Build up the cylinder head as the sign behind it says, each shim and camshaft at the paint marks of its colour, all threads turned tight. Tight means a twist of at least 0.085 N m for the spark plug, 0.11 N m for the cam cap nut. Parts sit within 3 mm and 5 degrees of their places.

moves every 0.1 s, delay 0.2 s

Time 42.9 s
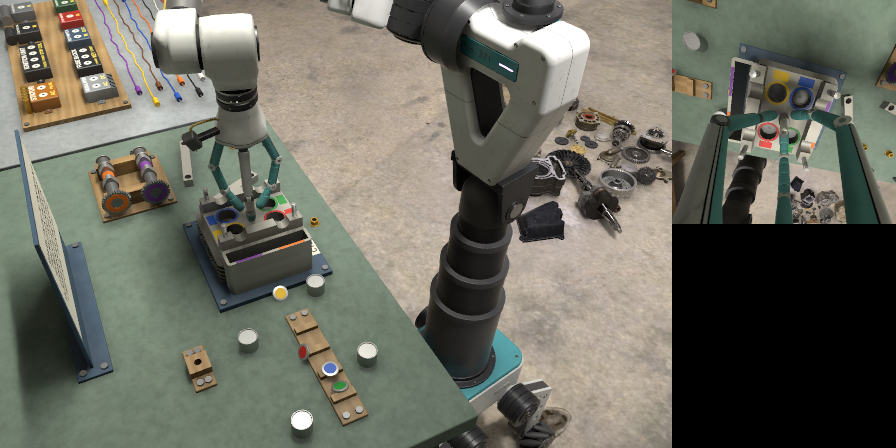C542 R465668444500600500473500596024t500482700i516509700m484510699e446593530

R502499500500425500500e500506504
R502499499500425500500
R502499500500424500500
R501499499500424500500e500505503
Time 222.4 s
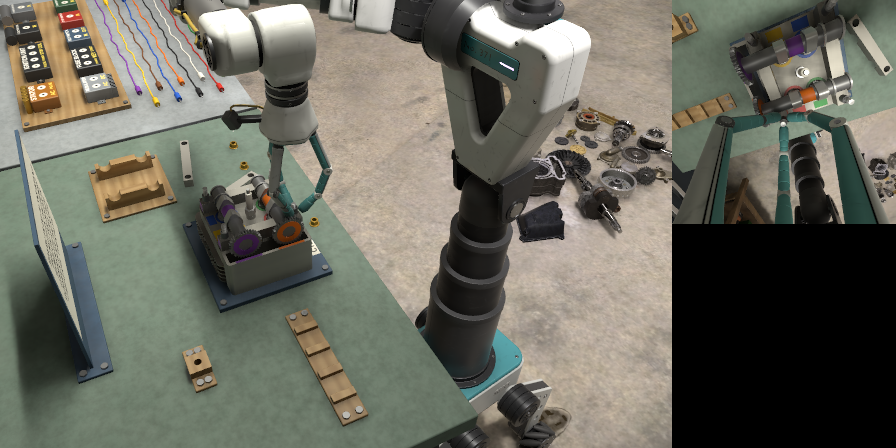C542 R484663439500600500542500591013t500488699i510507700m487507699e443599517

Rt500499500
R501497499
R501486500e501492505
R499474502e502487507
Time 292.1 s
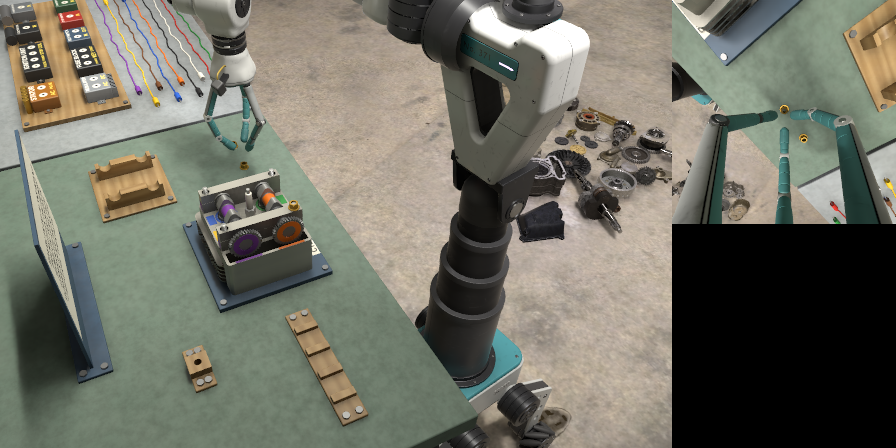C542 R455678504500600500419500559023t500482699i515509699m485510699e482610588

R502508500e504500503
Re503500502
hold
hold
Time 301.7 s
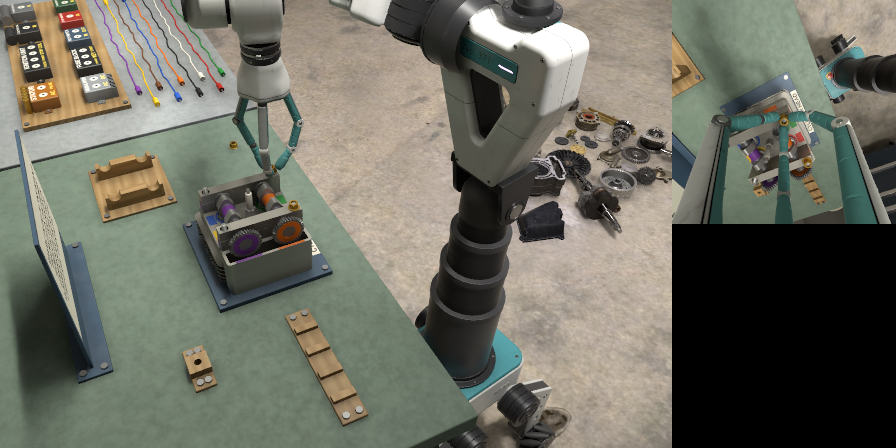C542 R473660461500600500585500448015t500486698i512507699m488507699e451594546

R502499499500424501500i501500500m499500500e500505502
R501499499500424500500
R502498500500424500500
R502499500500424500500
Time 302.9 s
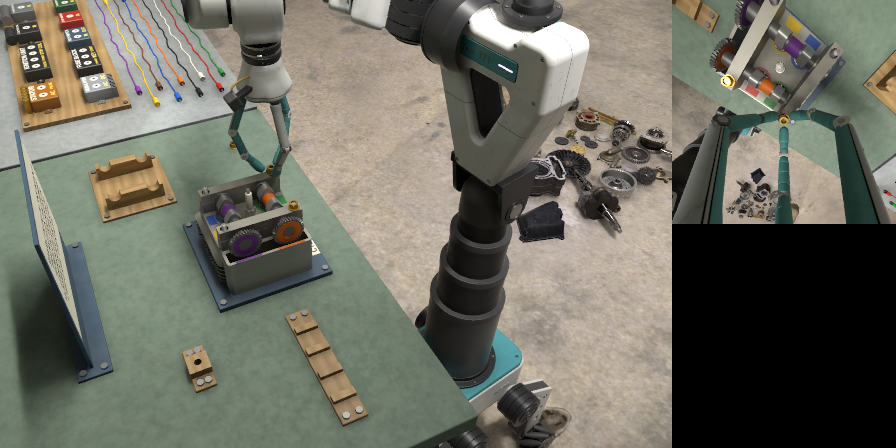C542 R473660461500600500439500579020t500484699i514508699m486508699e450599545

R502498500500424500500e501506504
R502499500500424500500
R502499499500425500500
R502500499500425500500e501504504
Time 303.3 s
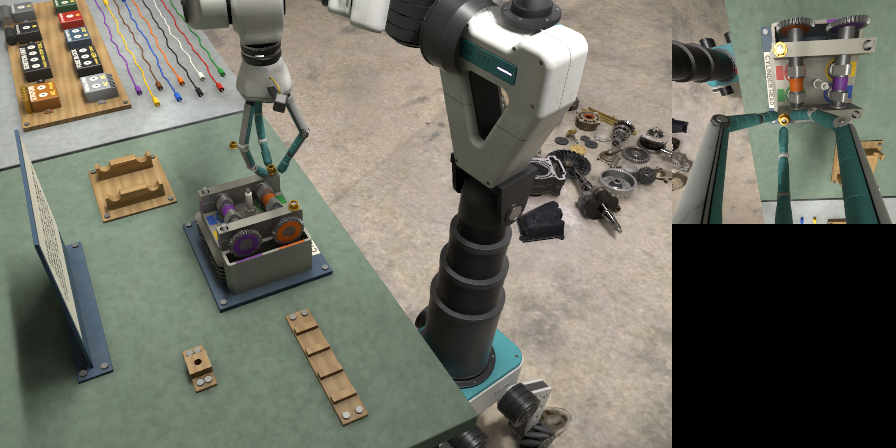C542 R473660461500600500400500503021t500483699i515509700m485508699e449601545

R501499499500428500500
R501498500500449500500
R502498500500472500500
hold
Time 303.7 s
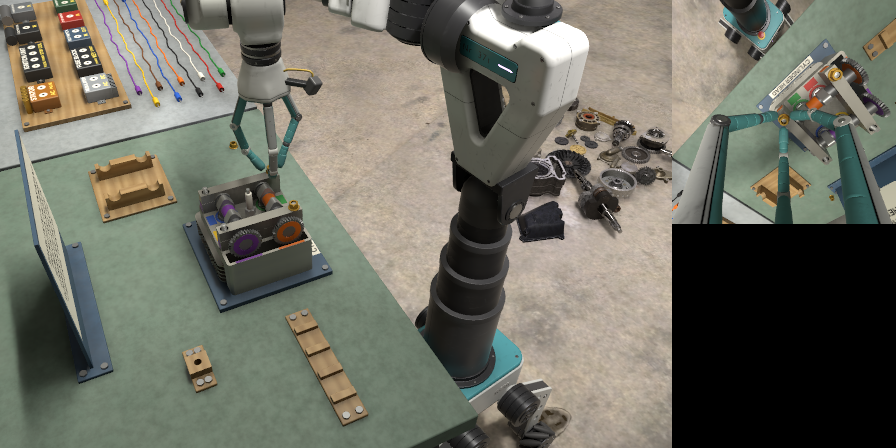C542 R473660461500600500432500426021t500483699i515509700m485508699e449602545

hold
hold
hold
R501499500500503500500t500504500i496497500m504498500
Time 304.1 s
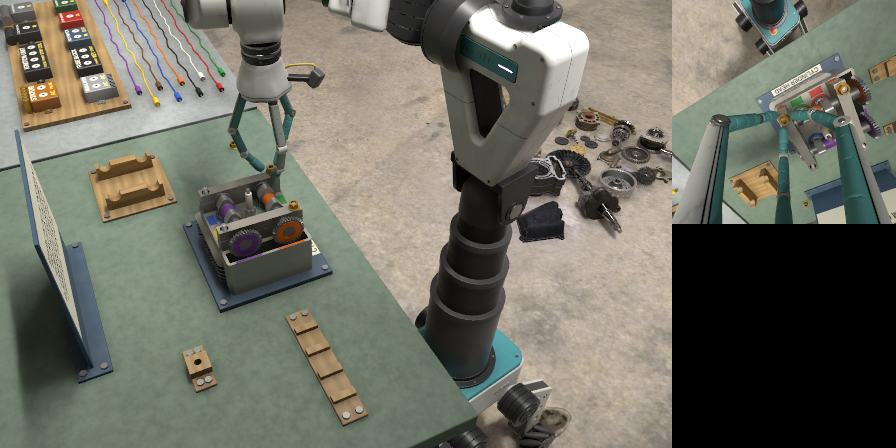C542 R473660461500600500444500417021t500483699i515509700m485508699e449603545

R501499500500505500500
R501499500500507500500t500504500i496497500m504498500
R502499499500511500500t500504500i495498500m504498500
R502499499500530500500t500504500i499500500m504498500
R502499499500551500500t500499500m501500500
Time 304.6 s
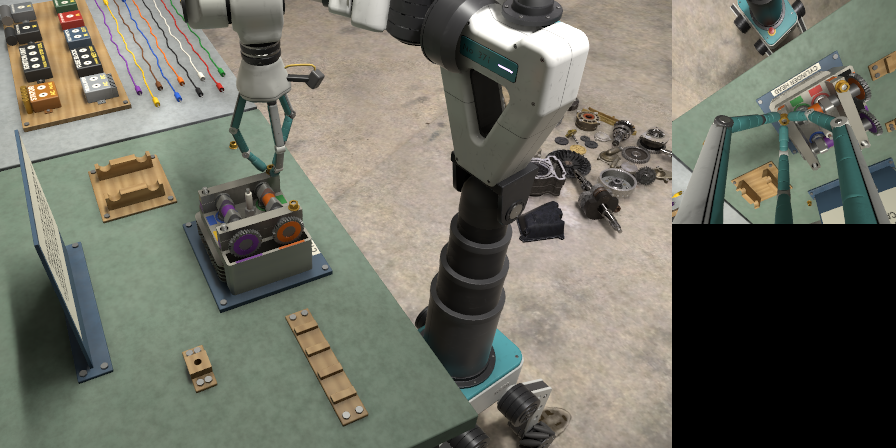C542 R473660461500600500442500419014t500487699i512507700m488506699e449603545

R501499500500566500500t500506498i490494496m510494496e503496505
R501499500500572500500t500513495i481489492m516489492
R502499500500574500500t500515494i480489491m517488491
R502499500500575500500t500515494i480490491m518488491e503495506
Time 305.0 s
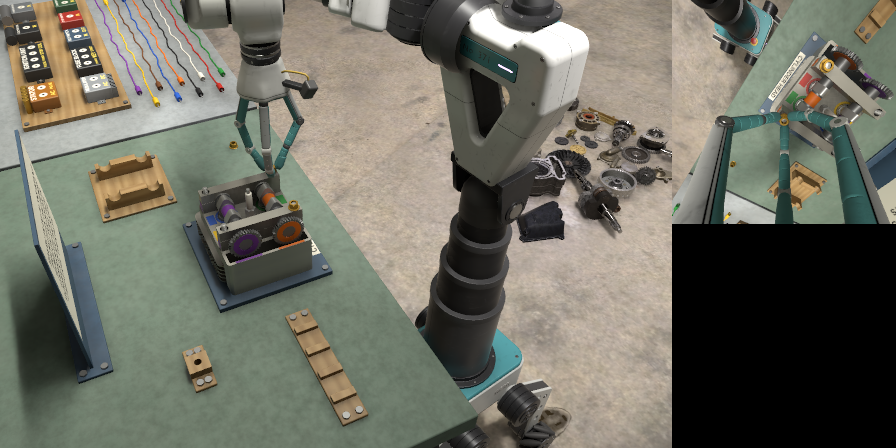C542 R473660461500600500410500456012t500488699i511506700m490507700e449602545

R502499500500575500500t500517494i477489490m520486491
R502499500500576500500t500518493i475487488m522485489
R502499500500576500500t500519492i474487487m523484488e502495504
R502499500501575500500
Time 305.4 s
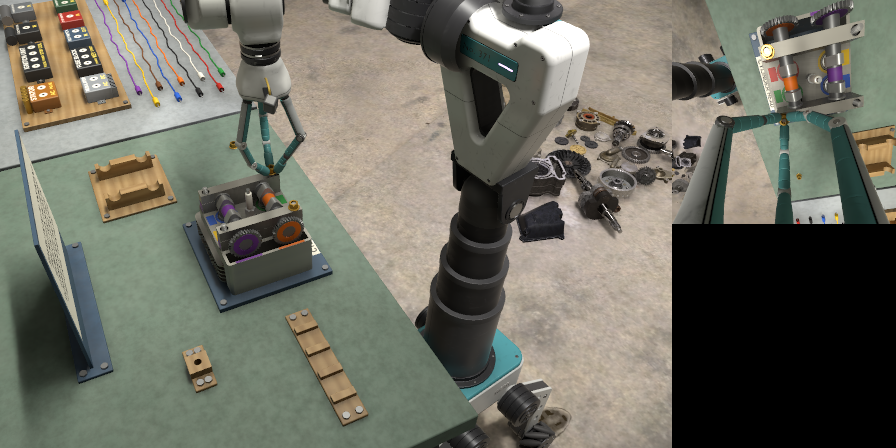C542 R473660461500600500409500541009t500489699i510505699m491506699e450600545

R502499500501575500500m523484488
R502499500500575500500
R502498500500575500500
R502498500500575500500e504494506
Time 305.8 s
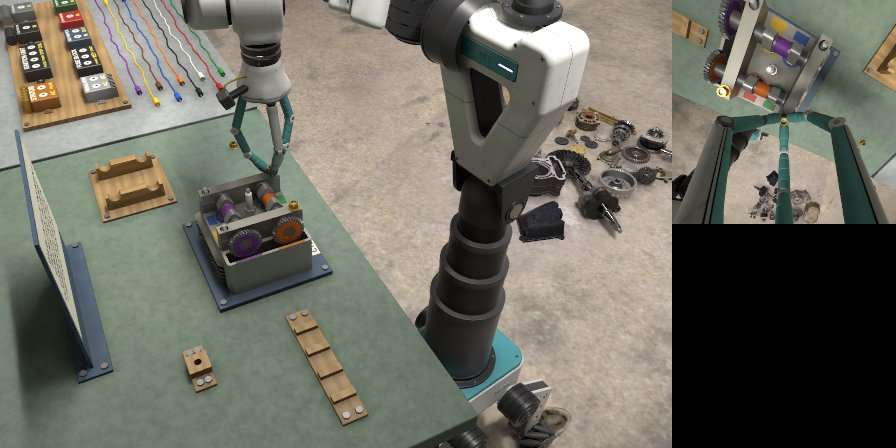C542 R473660461500600500473500596008t500489698i509505699m491505699e450599545

R502498500500575500500t500519493i476486489
R502498499500575500500
R502499499500575500500e503495504
R502499499500576500500
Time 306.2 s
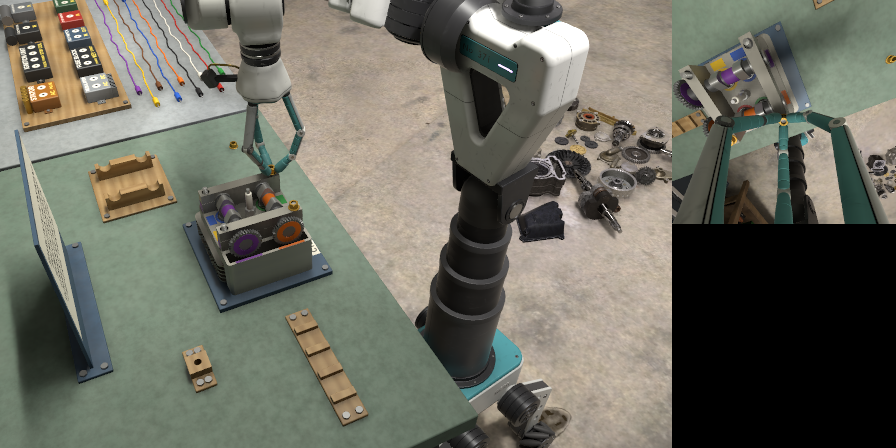C542 R473660461500600500557500582008t500489698i508506699m490505699e450597546

R502498499500576500500
R501498500500575500500e504494504
R501499500500575500500
R501499500501575500500
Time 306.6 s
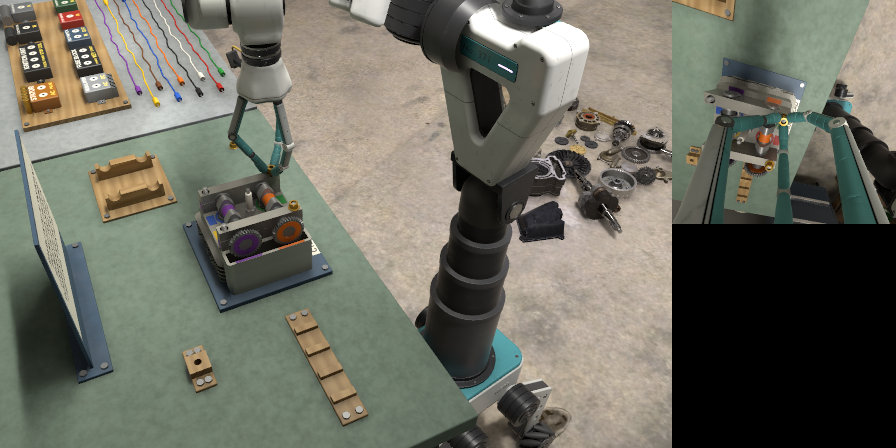C542 R473660461500600500600500508008t500489698i509505699m490505699e451595546

R501499500501575500500i477484489m525484488
R501499500500571500500
R501498500500551500500e503497506
R501498500500528500500
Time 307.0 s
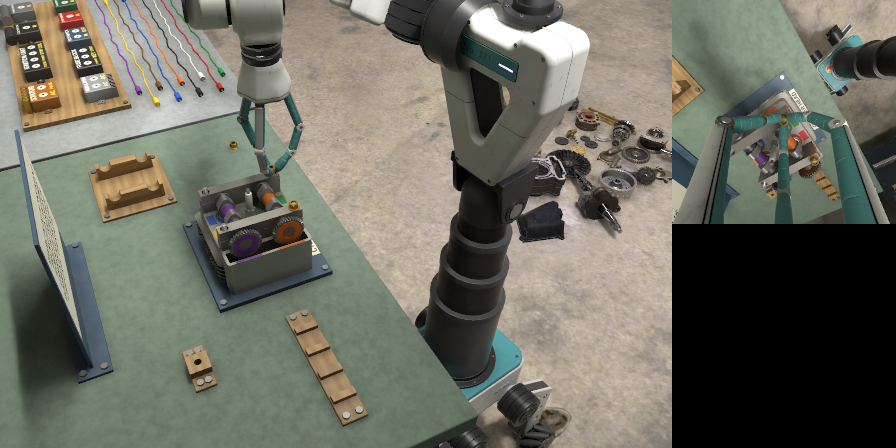C542 R473660461500600500570500429008t500489698i509506699m490505699e451593546

hold
hold
hold
R502499500t500513496i483489493m516488492
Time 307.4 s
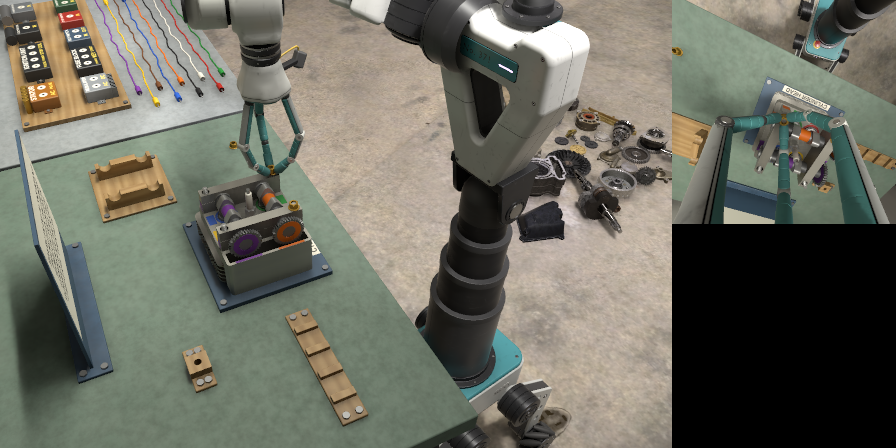C542 R473660461500600500532500405008t500489698i509505699m491505699e452592547

hold
R502499500500498501500t500506498i491494497m508494497
R501499500500496501500t500501500i500499500m501500500
R501499500500482500500t500499500i501500500m500501500
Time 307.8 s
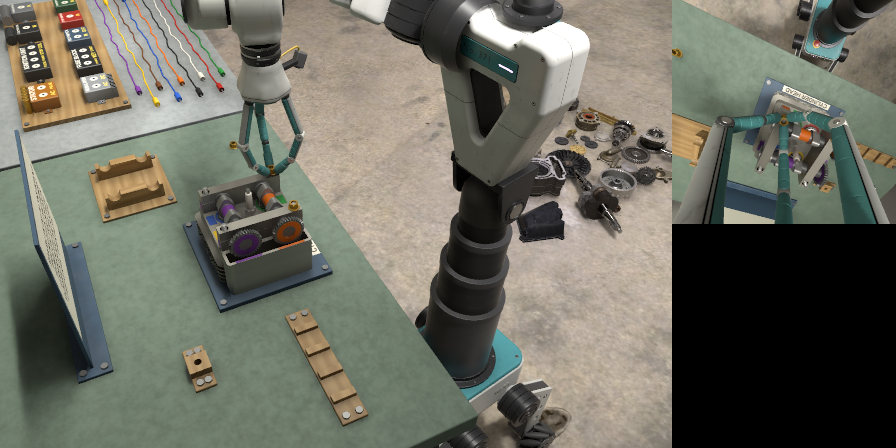C542 R473660461500600500532500405009t500489699i509505699m490505699e452592547

R501499500500461500500i501500500m499501500
R501499500500443500500t500498499i501501499m499501499
R502499500500433500500t500497499i502501499m498501499e501504502
R502499500500430501500i503501500m498501500
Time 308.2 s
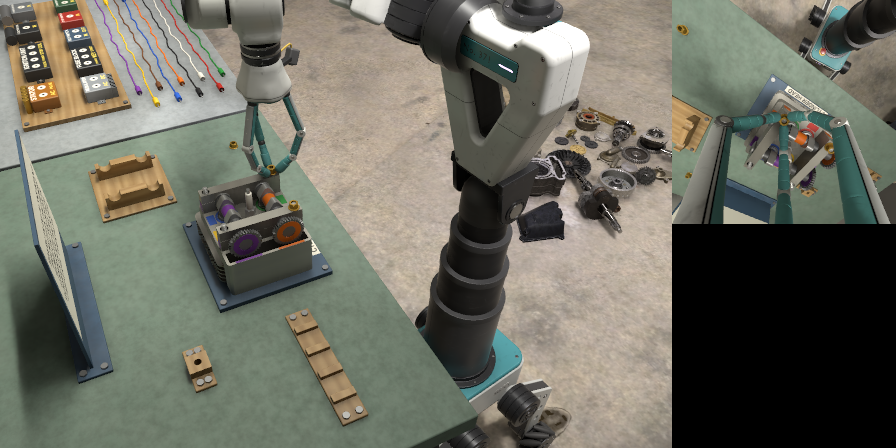C542 R473660461500600500556500417013t500487699i511506700m488506700e451593547

R502499499500429501500t500499500i502500500
R502498499500428500500m499501500
R502499500500428500500t500499501i501501500m499501500
R501499500500428500500e501505503
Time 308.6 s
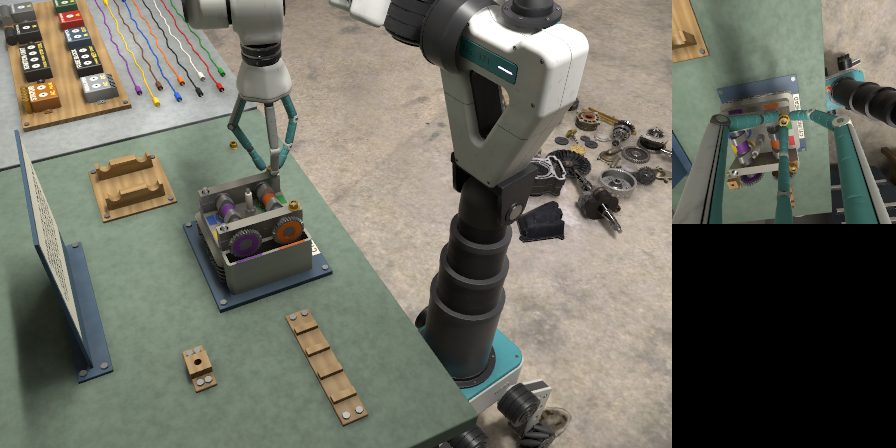C542 R473660461500600500597500474018t500485698i514507699m486507699e451594547

R501499500500429501500t500498501
R502498500500429501500
R502499499500428500500
R502499499500428500500e500507502
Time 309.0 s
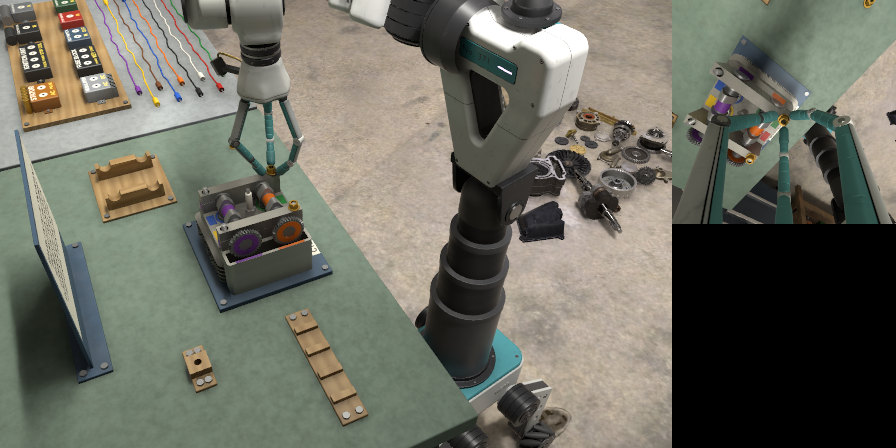C542 R473660461500600500578500563020t500483699i515508699m486508699e451596546

R501499499500428500500
R502499500500428500500
R502499500500428500500e501504505
R501499500500429500500
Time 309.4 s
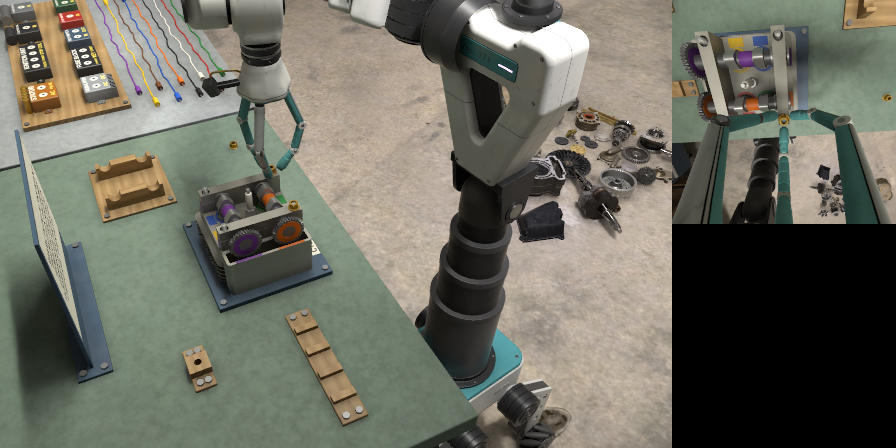C542 R473660461500600500505500600021t500483699i515508699m486508699e450598546

R501499499500429500500
R502499500500428500500
R501499499500428500500e500507504
R501499499500428500500
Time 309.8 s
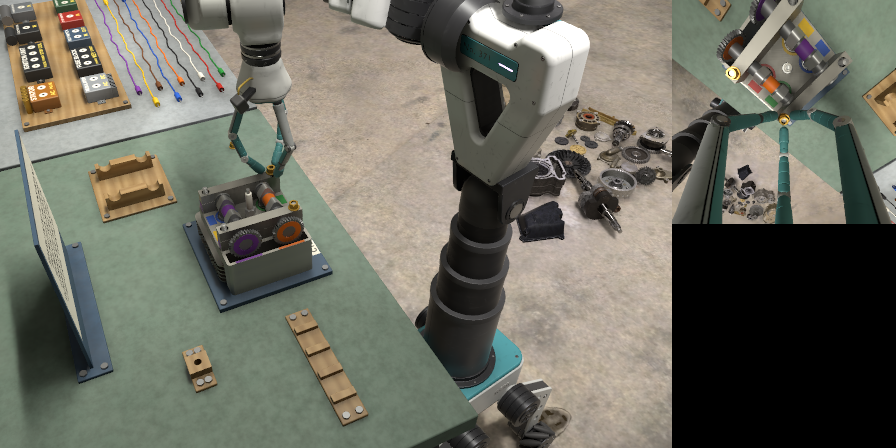C542 R473660461500600500437500577021t500483699i515508699m486508699e450599545

R502499500500428500500e501505504
R502498500500428500500
R502498500500429500500
R502499500500429500500e501505504
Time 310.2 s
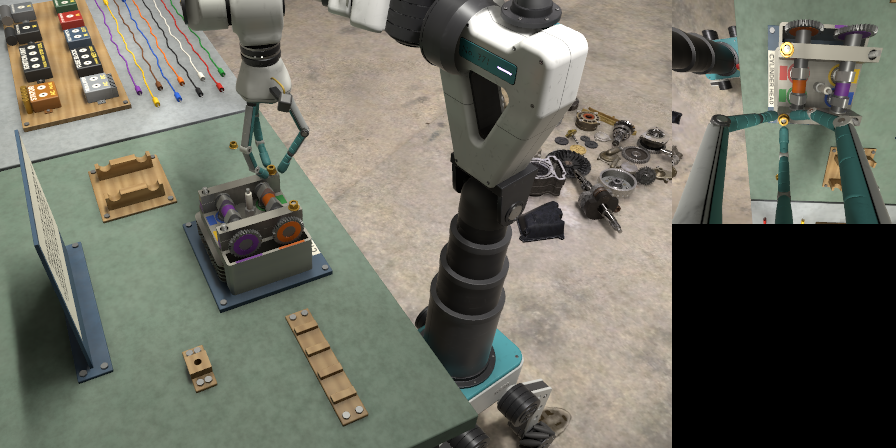C542 R473660461500600500400500494021t500483699i515508699m486508699e449601545

R501500499500428500500
R501499499500441500500
R502499500500463500500
hold
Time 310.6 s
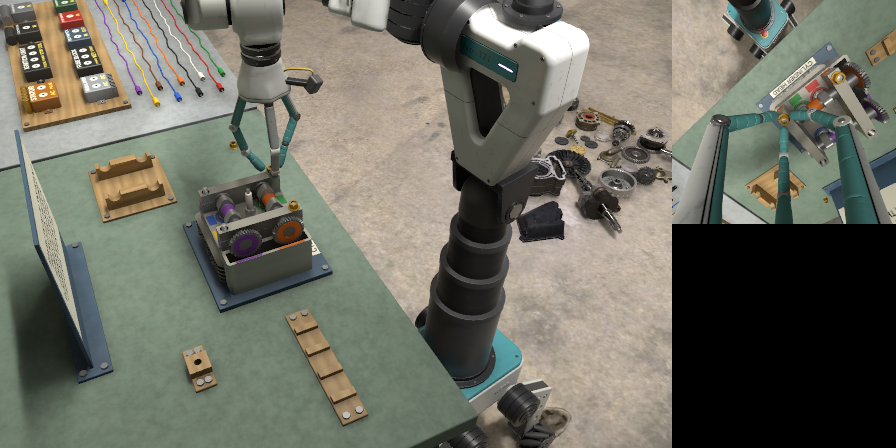C542 R473660461500600500437500422021t500483699i515508699m486508699e449603545

hold
hold
hold
R502499499500503500500t500502500i497499500m502499500
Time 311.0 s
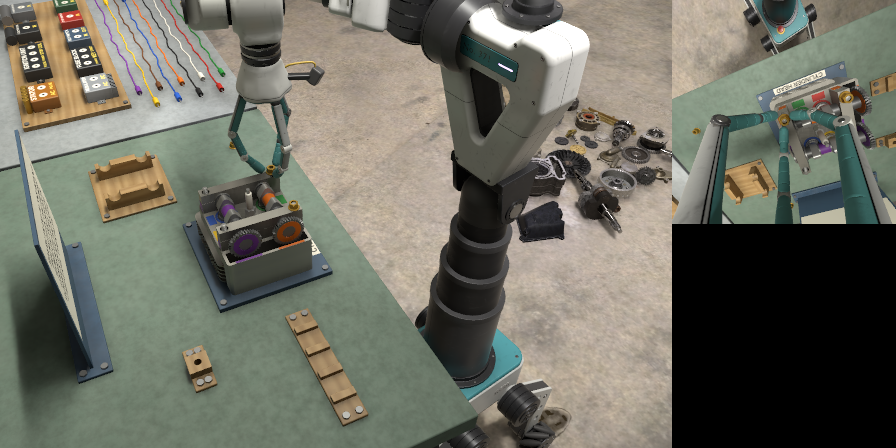C542 R473660461500600500456500410021t500483699i515508699m486508699e449604544

R502499499500505500500t500504500i496498500m504498500
R502499499500507500500t500504500i496498500
R501499500500512500500t500504500i496497500m504498500
R501498500500529500500t500504500i496497500m504498500e503496506
R501498500500549501500t500504500i499500500m499500500
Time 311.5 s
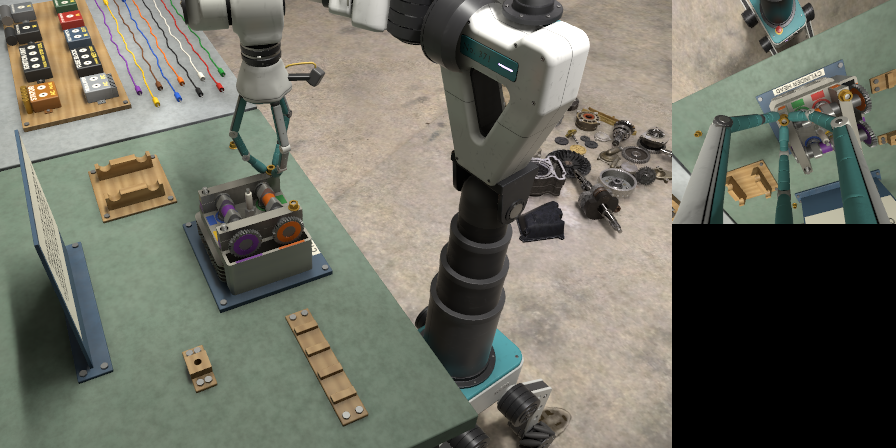C542 R473660461500600500452500412014t500486699i511507700m488507699e449604544

R502499500500563501500t500503499i494498498m504497498
R502500499500568500500t500510496i483492493m514491494
R501499499500570500500t500517493i474487488m524485489e502497506
R501499499500571500500t500519492i472486487m526485488
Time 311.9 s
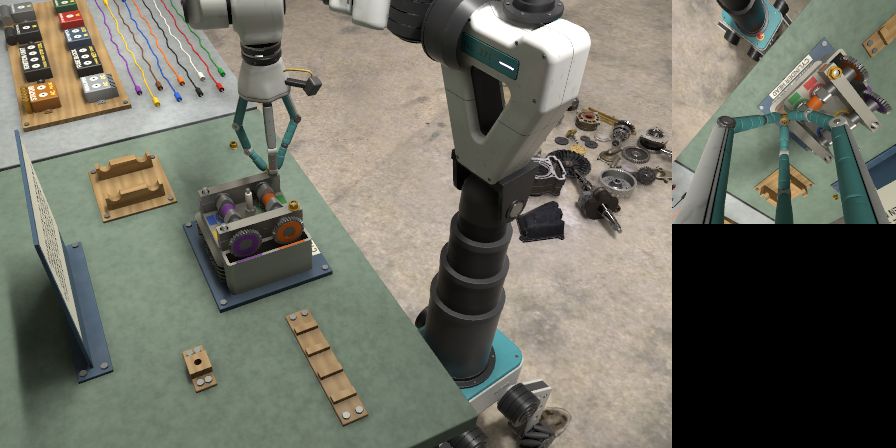C542 R473660462500600500424500435012t500488700i512506700m489507700e449602545

R501499500500571500500m525486488
R501499500500571500500t500516494i477489490m521488491e503495507
R501499500500571500500t500512496i480491492m517490493
R501499500500571500500t500513495i479491491m518489492
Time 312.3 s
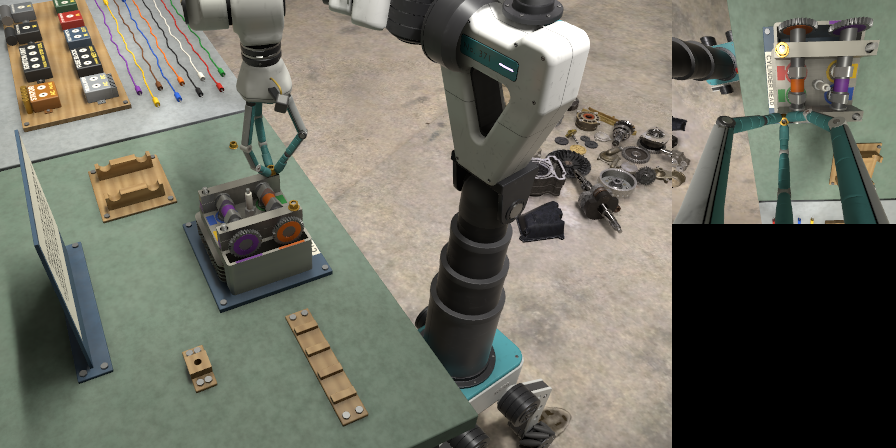C542 R473660461500600500402500522008t500490699i510505699m491506699e449601545

R501499500500572500500t500516493i476489489m521488490
R501499500500572500500e502496505
R502499500500571501500t500513496i480492492m517490493
R502499500501571501500t500513496
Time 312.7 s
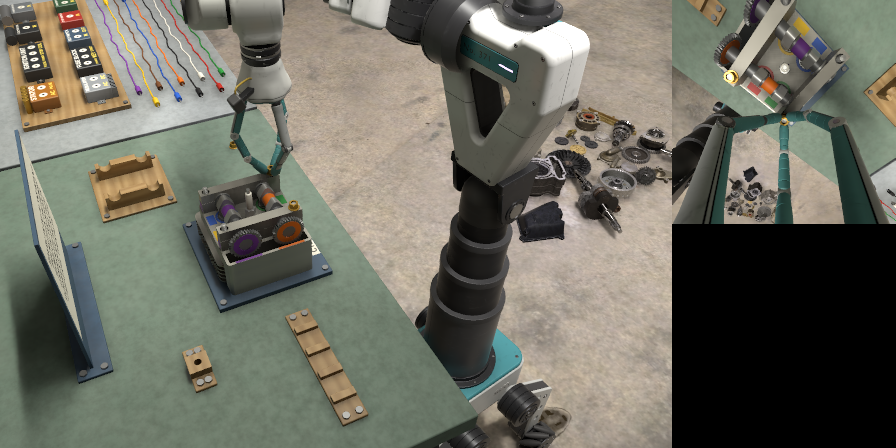C542 R473660461500600500441500581008t500489699i510505699m491506699e450600546

R502499500500571500500t500515495i478490491m520489491
R501499500500571500500t500513495i480492492m517491492
R501499500500571500500t500514495i479491491m519490492e504493506
R502499500500571500500
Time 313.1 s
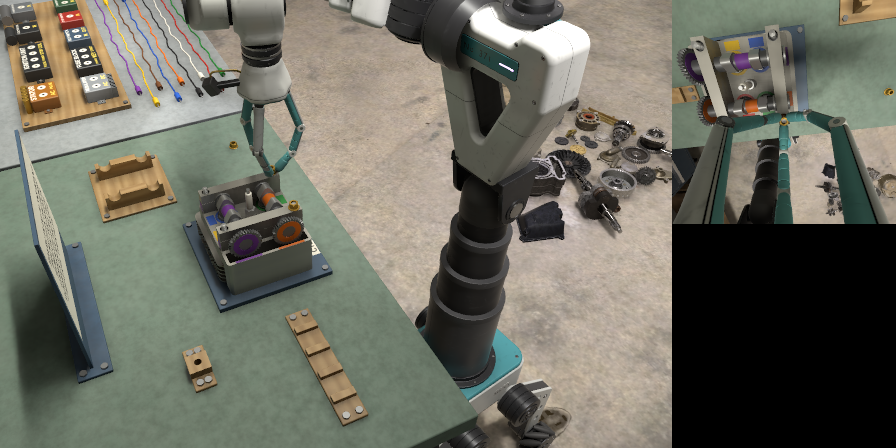C542 R473660461500600500531500595009t500489699i510505699m491505699e450598545

R502499500500571500500
R502499500500571500500
R502499500500571500500t500513495i481491492m518491492e503495504
R502499500500571500500t500515495i478490491m521489491
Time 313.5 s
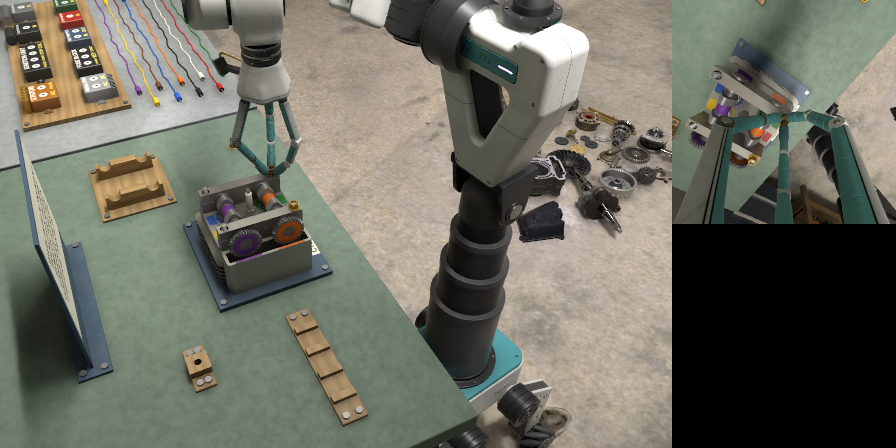C542 R473660461500600500591500541008t500489699i509505699m490505699e451596546

R502499500500572500500t500513495i481491492m518491492
R502499500500572500500
R502499500500571500500t500514495i480491491m519490492e503495504
R502499500500567500500t500516494i477489490m522488490
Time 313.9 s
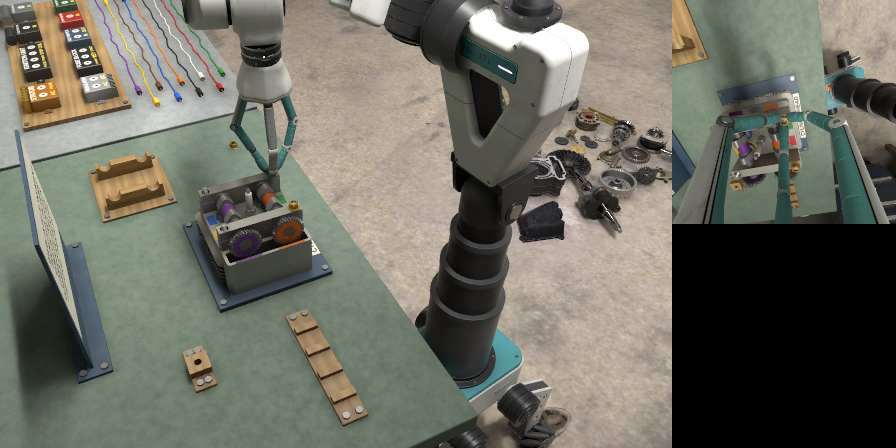C542 R473660461500600500592500460008t500489699i509505699m490505699e451594547

R502499500500548500500t500513495i480490491m520490491
R502499499500526500500t500512496i481491492m518491492
hold
hold
